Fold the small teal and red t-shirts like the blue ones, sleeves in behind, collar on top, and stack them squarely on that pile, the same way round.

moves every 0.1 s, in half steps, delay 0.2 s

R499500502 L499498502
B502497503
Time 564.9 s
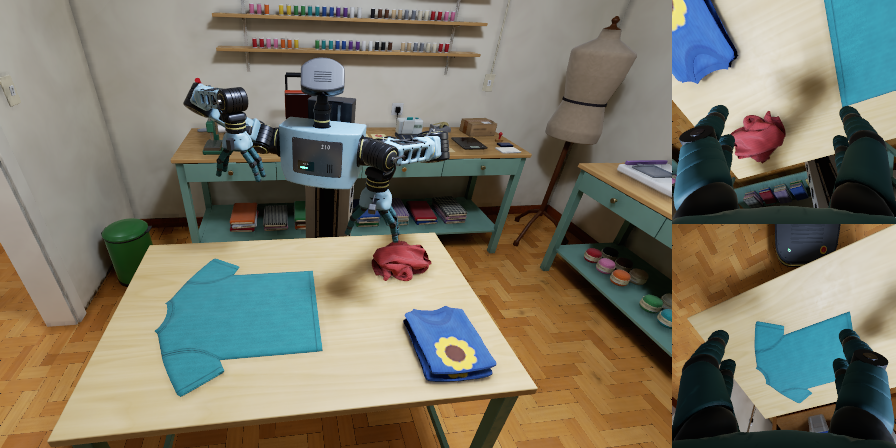C532 R433618514500600500597500477111t519434631i519566631m481566631r481434631e389578575 L533636464500600500403500523112t519566631i519434631m481434631r481566631e582594522

B506488511
B513477523
B519465535
R489502501 B525456544
B529449550
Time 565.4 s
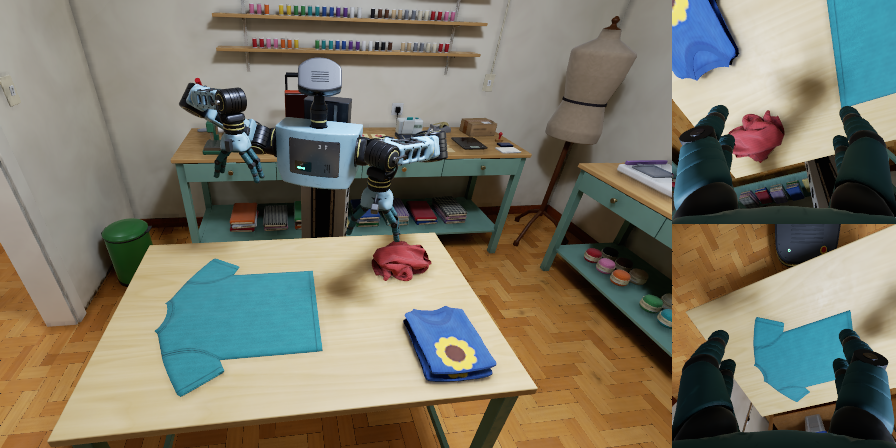C532 R431618510500600500598500481111t519434631i519566631m481566631r481434631e385579571 L534636464500600500402500519112t519566631i519434631m481434631r481566631e579594523

B532445555
B533443557
B533444556
B531448553
B527454547
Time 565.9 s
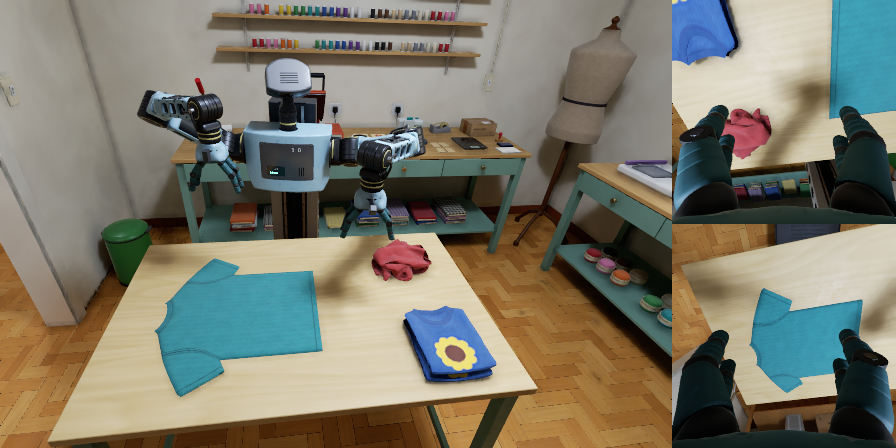C532 R419618488500600500600500500111t519434631i519566631m481566631r481434631e365578541 L529636463500600500400500500112t519566631i519434631m481434631r481566631e564594530

B522462538
B516472528
B509483517
hold
hold
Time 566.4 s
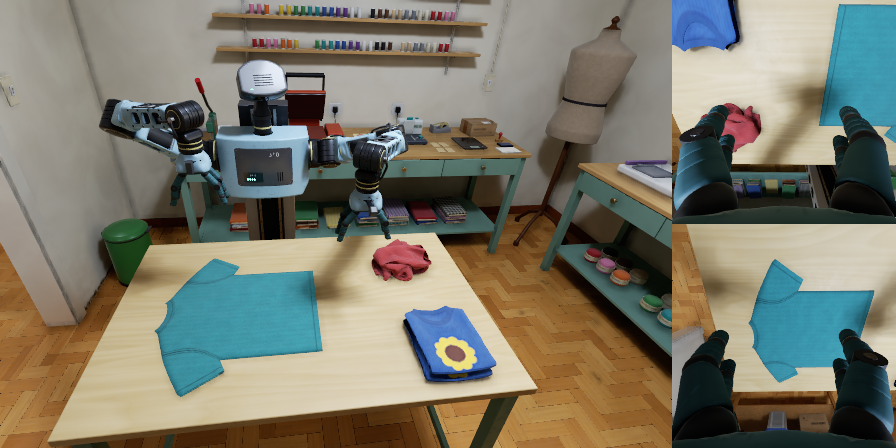C532 R414618471500600500599500514111t519434631i519566631m481566631r481434631e352578514 L526636461500600501401500486112t519566631i519434631m481434631r481566631e551594533

hold
hold
hold
hold
hold
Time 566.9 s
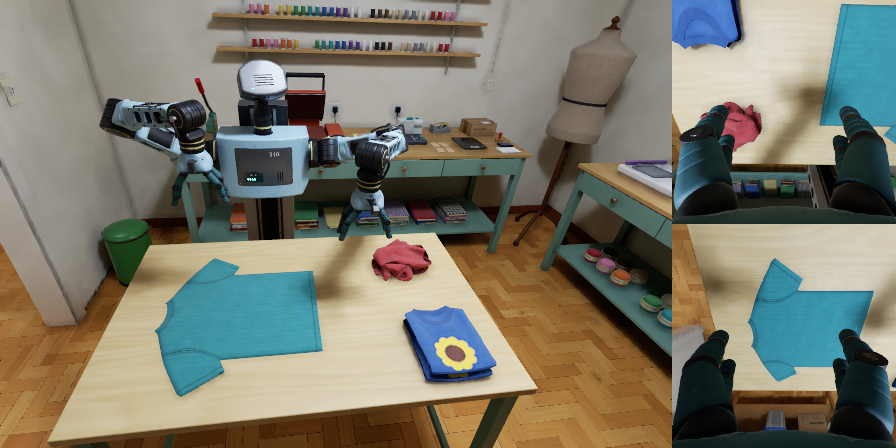C532 R415618471500600500599500514111t519434631i519566631m481566631r481434631e352578512 L527636462500600500401500485112t519566631i519434631m481434631r481566631e550594534

hold
R499500504500502500500t500503500i500497500m500497500r500503500 L499500504t500497500i500504500m500504500r500496500
R499504504500504500500t500512500i500488500m500488500r500512500 L497502503500502500500t500488500i500512500m500512500r500488500
R499508504500508500500 L492506504500506500500t500488500i500512500m500512500r500488500
R498512506500512500500t500511500i500489500m500489500r500511500 L490508505500510500500t500489500i500511500m500511500r500489500
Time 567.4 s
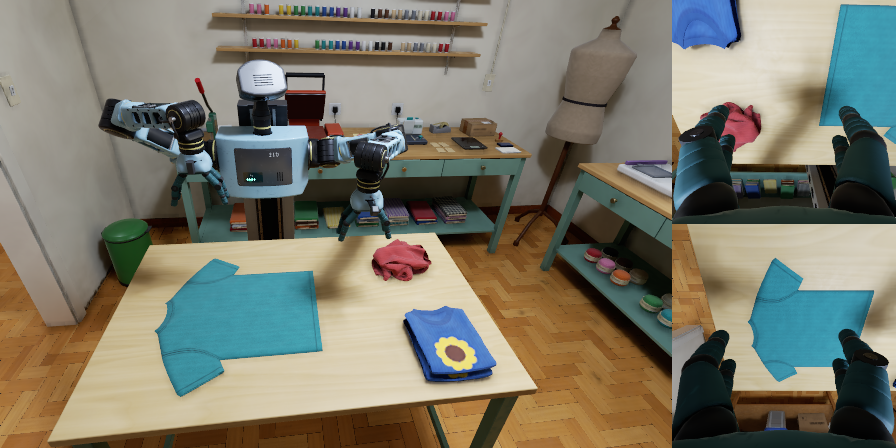C532 R415618471500600500599500514111t519436631i519564631m481564631r481436631e352578512 L527636462500600500401500486112t519564631i519436631m481436631r481564631e550594534

R497518510500516500500t500511499i500490499m500490499r500510499 L487512508500512500500t500489500i500511500m500511500r500489500
R494524511500520500500t500511500i500489500m500489500r500511500 L484516512500516500500t500489500i500511500m500511500r500489500
R494530513500526500500t500511500i500489500m500489500r500511500 L479522512500520500500t500489500i500511500m500511500r500489500
R494534513500530500500t500512500i500488500m500488500r500512500 L475526513500522500500t500489500i500511500m500511500r500489500
R495540515500536500500t500512500i500489500m500489500r500511500 L471530514500526500500t500489500i500511500m500511500r500489500
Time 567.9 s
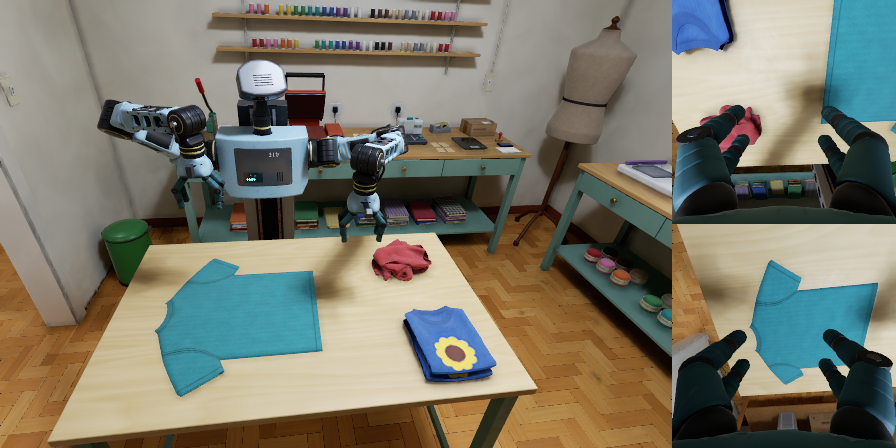C532 R414622472500600500600500503076t519455631i519547631m481547631r481453631e350579512 L525639463500600500400500494076t519545631i519453631m481453631r481547631e551595534

R495544517500540500500t500512500i500489500m500489500r500511500e487504507 L467532517500530500500t500489500i500511500m500511500r500489500
R494548519500544500500t500505500i500488500m500488500r500512500e487502508 L467534519500534500500t500490500i500512500m500512500r500488500
R491550520500546500500t500505500i500495500m500495500r500505500e485504508 L464536520500534500500t500495500i500505500m500505500r500495500
R491552520500548500500t500503500i500495500m500495500r500505500e486506506 L464538520499536502500t500496500i500505500m500505500r500495500
R491554520500548500500t500504499i500495499m500495499r500505499e486508506 L462540520499536502500t500496499i500505499m500505499r500495499
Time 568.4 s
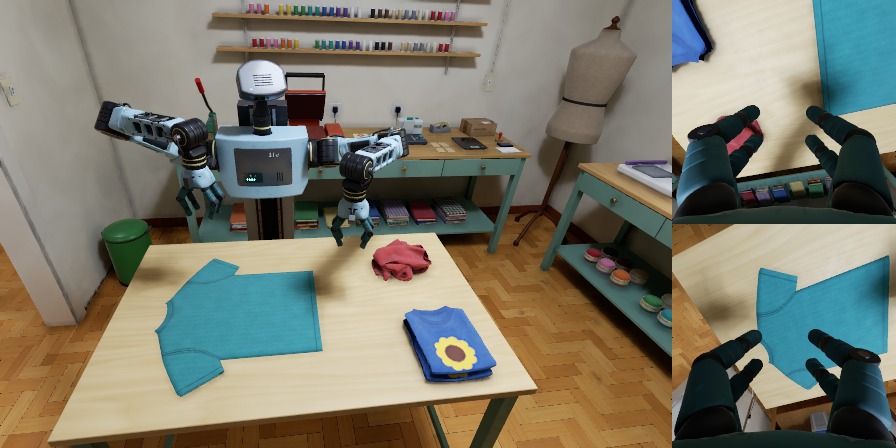C532 R413631475500600500597500476045t519469631i519531631m481531631r481469631e348580513 L519646466501600501401500514045t519530631i519469632m481469632r481531632e552597534

R493554521500548500500t500511497i500483496m500483496r500517496e488506505 L462540520499536502500t500491498i500513497m500513497r500487497
R493552521500548500500t500504499i500493498m500493498r500507498e488506505 L462540520500536500500t500500499i500502500m500502500r500498500
R493552521500548500500t500498501i500502501m500502501r500498501e491506501 L462538520500536500500t500502500
R491552520498548499500i500507502m500507502r500493502e486516498 L462540520500536500500
R491554520498548499500e483524493 L462540520500536500500t500502501
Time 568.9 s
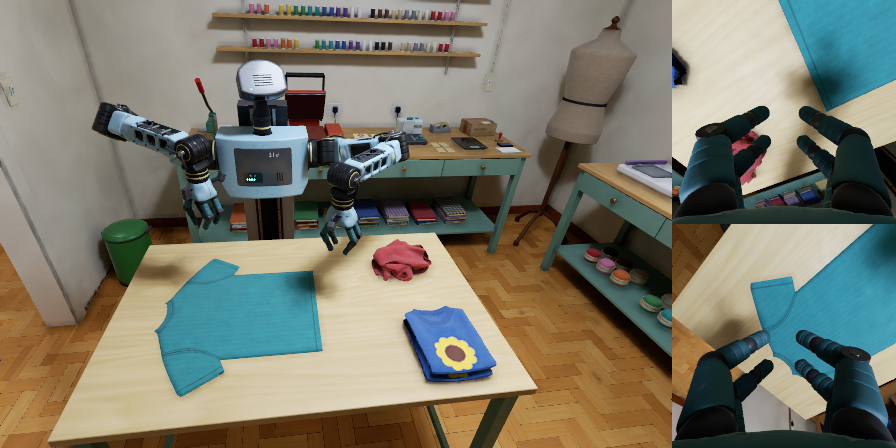C532 R412643479500600500583501444026t519478630i519520629m481520629r481480629e345581514 L511654470500600500408500540031t519524630i519477630m481477630r481523630e553600534

R491554520501548498500t500499500 L462538520499536502500i500499500m500499500r500501500
R493554521501548498500 L462538520499536502500
R493554521500548500500e489528488 L462540520499536502500
R493554521500548500500 L464540520500536500500
R493554521500548500500e488534486 L464540520500536500500
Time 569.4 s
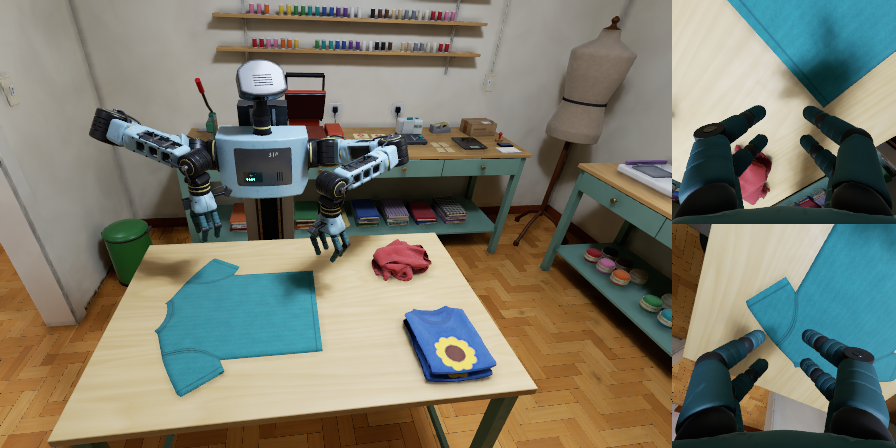C532 R411654483500600500558500419037t519473631i519527631m481527631r481473631e342585514 L503663474500600500422500562038t519527631i519473631m481473631r481527631e553602532

R491552520500548500500e487534488 L462538520500536500500
R493552521500548500500e489532488 L462538520500536500500
R493552521500548500500e489536488 L462540520500536500500
R493554521500548500500e491534489 L464540520500536500500
R494554519498548499500e491534489 L464540522499536502500
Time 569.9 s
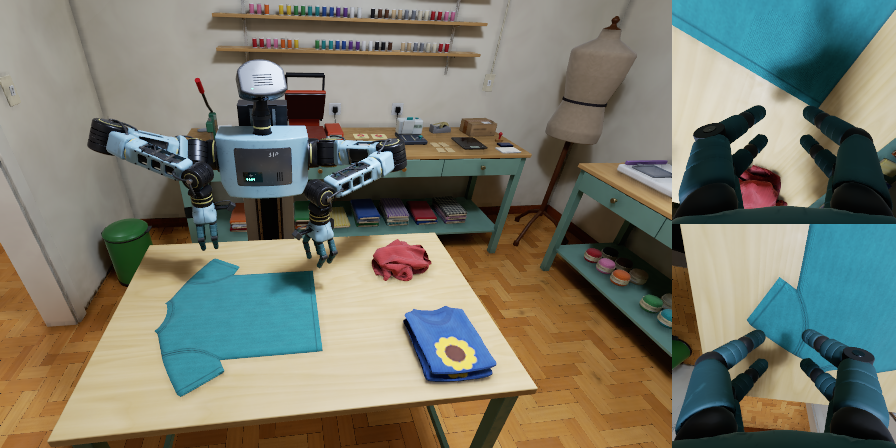C532 R409666487500600500526500404037t519473631i519527631m481527631r481473631e339592511 L495671477501600500441500581038t519527631i519473631m481473631r481527631e551605529

R494554519498548499500e491538489 L464538520499534502500
R494550519500548500500e493534489 L464538520499534502500
R494548519500544500500e492532491 L465536518500532500500
R495544517500540500500e494530492 L468534515500530500500
R495540517500536500500e494532494 L472530516500528500500
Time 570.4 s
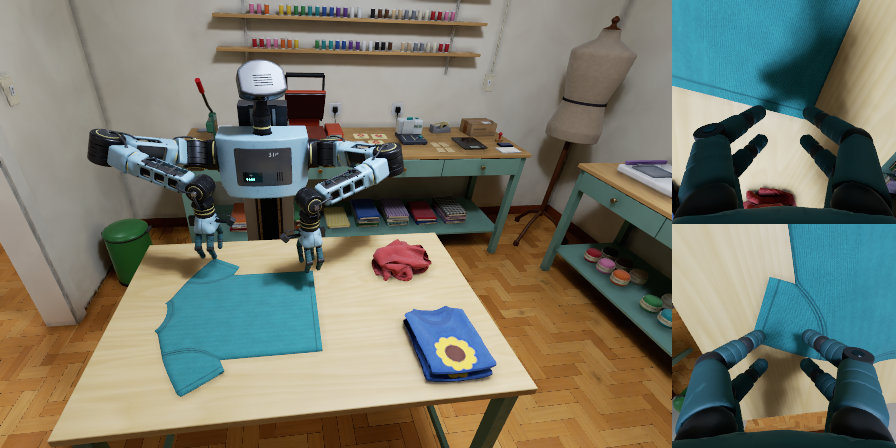C532 R408677491500600500491500400037t519473631i519527631m481527631r481473631e337599509 L488680481500600500463500593038t519527631i519473631m481473631r481527631e549607525

R495534515500532500500e495528494 L477526514500524500500
R496530513500528500500 L479522512500520500500
R496524511498522499500 L484518510500516500500
R498520508498518499500 L487514508499514502500
R498512506500512500500 L492510506
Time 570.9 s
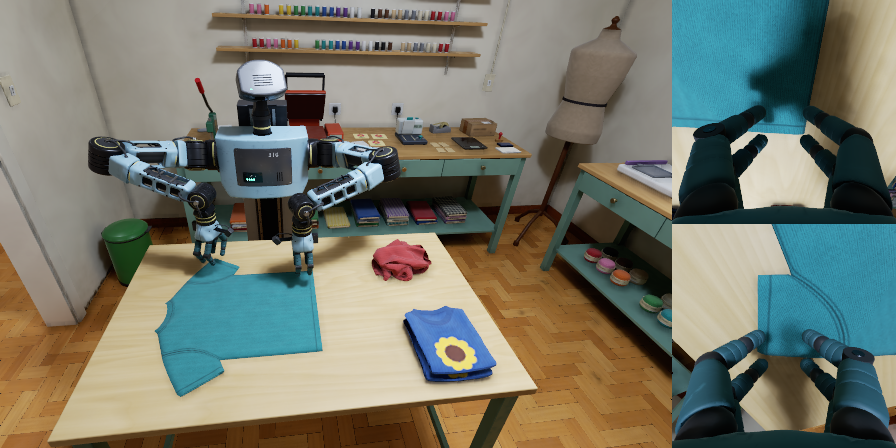C532 R407685493500600500467500405037t519473631i519527631m481527631r481473631e336605508 L482686484501600500481500598038t519527631i519473631m481473631r481527631e545610522

R499508504500508500500 L494506505500506500500
L497502503
L499500504500502500500e498494499
hold
hold
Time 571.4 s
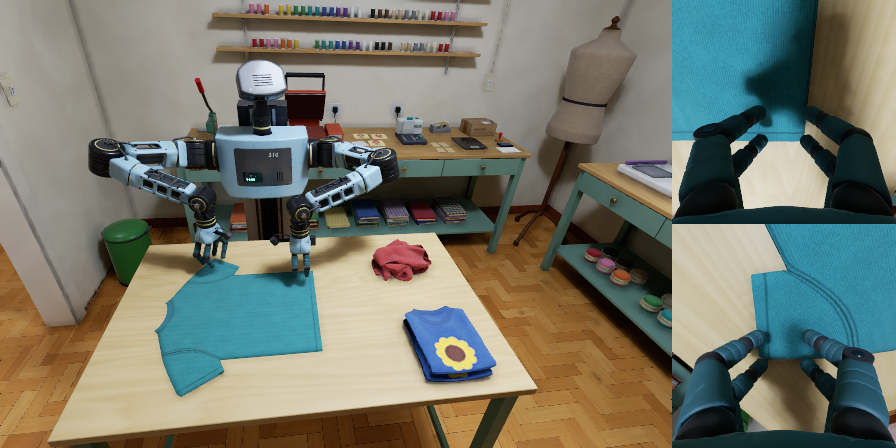C532 R407687494500600500460500408037t519473631i519527631m481527631r481473631e336606508 L481688485500600500487500599038t519527631i519473631m481473631r481527631e544611521

R501498503
hold
hold
hold
R501498504
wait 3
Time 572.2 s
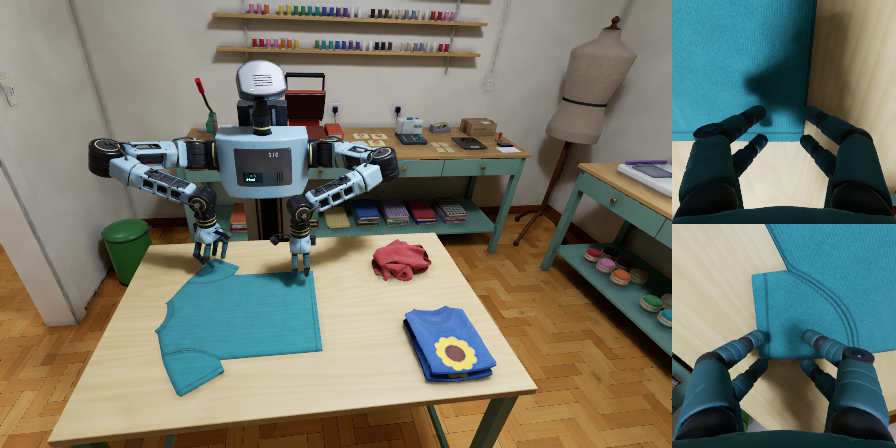C532 R407687494500600500460500408037t519473631i519527631m481527631r481473631e336606508 L481688485500600500487500599038t519527631i519473631m481473631r481527631e544610521

R502502501 L501500503
R506504502 L503502503
R510508501 L505508504
R512512502 L506512506
R512516502 L508516507
R512516502 L506516506
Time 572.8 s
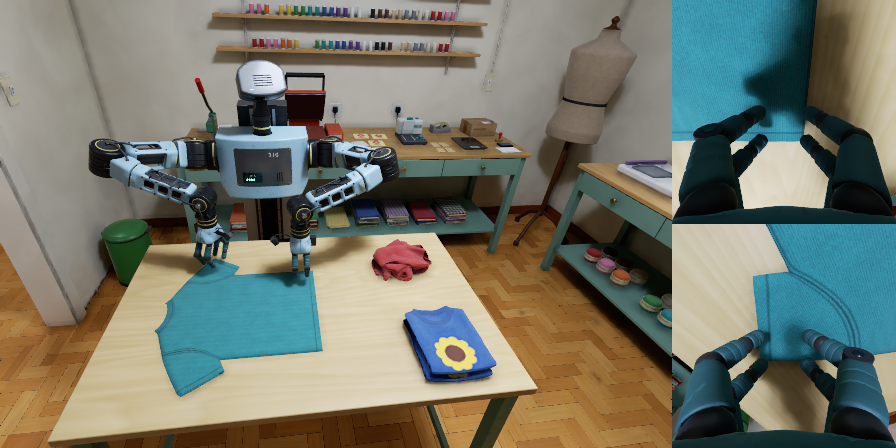C532 R407688494500600500460500408037t519473631i519527631m481527631r481473631e337606507 L481688485500600500487500599038t519527631i519473631m481473631r481527631e545610521

R508516500 L505516504
R506514502 L503514503
R502512501 L501514503
R499510502 L501512503
R499508502 L499508502
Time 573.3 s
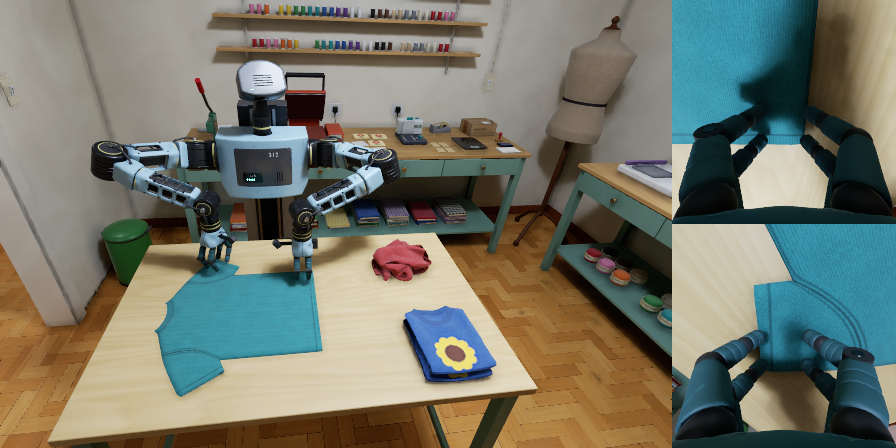C532 R410691494500600500460500408037t519473631i519527631m481527631r481473631e340607504 L482691486500600500487500599038t519527631i519473631m481473631r481527631e545612521

R499506502 L499504502
L499502502
hold
hold
hold
